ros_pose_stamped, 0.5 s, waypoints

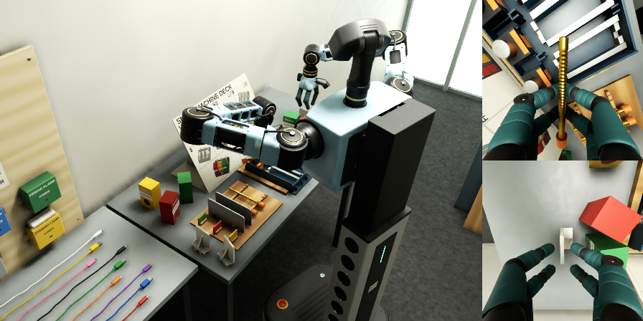R 489 -281 919, 0 0 -100, -26 97 0, 22, tips 18 -19 131, 19 19 131, -19 19 131, -19 -19 131. L 345 94 892, 0 0 -100, -96 27 0, 0, tips 19 4 130, 19 -5 130, -19 -5 129, -19 4 129. Base. Camera -635 978 1948, 61 -49 -63, -62 -78 1
right_pose: {position: {x: 0.4888, y: -0.2811, z: 0.9190}, orientation: {x: -0.132, y: 0.991, z: -0.001, w: 0.002}}
right_gripper: {position: 0.0220}
right_thumb: {thumb_x: 0.0185, thumb_y: -0.0191, thumb_z: 0.1312}
right_index: {index_x: 0.0186, index_y: 0.0190, index_z: 0.1310}
right_middle: {middle_x: -0.0186, middle_y: 0.0193, middle_z: 0.1310}
right_ring: {ring_x: -0.0186, ring_y: -0.0189, ring_z: 0.1313}
left_pose: {position: {x: 0.3454, y: 0.0942, z: 0.8921}, orientation: {x: -0.604, y: 0.797, z: -0.001, w: 0.000}}
left_gripper: {position: 0.0000}
left_thumb: {thumb_x: 0.0189, thumb_y: 0.0044, thumb_z: 0.1295}
left_index: {index_x: 0.0186, index_y: -0.0048, index_z: 0.1297}
left_middle: {middle_x: -0.0186, middle_y: -0.0050, middle_z: 0.1290}
left_ring: {ring_x: -0.0186, ring_y: 0.0039, ring_z: 0.1288}
base: {forward: 0.0000, left: 0.0000, turn_left: 0.000}

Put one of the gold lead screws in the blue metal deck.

right_pose: {position: {x: 0.4887, y: -0.2812, z: 0.9189}, orientation: {x: -0.132, y: 0.991, z: -0.001, w: 0.002}}
right_gripper: {position: 0.0221}
right_thumb: {thumb_x: 0.0185, thumb_y: -0.0195, thumb_z: 0.1312}
right_index: {index_x: 0.0186, index_y: 0.0195, index_z: 0.1310}
right_middle: {middle_x: -0.0186, middle_y: 0.0194, middle_z: 0.1310}
right_ring: {ring_x: -0.0186, ring_y: -0.0190, ring_z: 0.1312}
left_pose: {position: {x: 0.3149, y: 0.0582, z: 0.8921}, orientation: {x: -0.257, y: 0.966, z: 0.001, w: 0.001}}
left_thumb: {thumb_x: 0.0189, thumb_y: -0.0031, thumb_z: 0.1255}
left_index: {index_x: 0.0186, index_y: 0.0079, index_z: 0.1229}
left_middle: {middle_x: -0.0186, middle_y: 0.0069, middle_z: 0.1228}
left_ring: {ring_x: -0.0186, ring_y: -0.0076, ring_z: 0.1227}
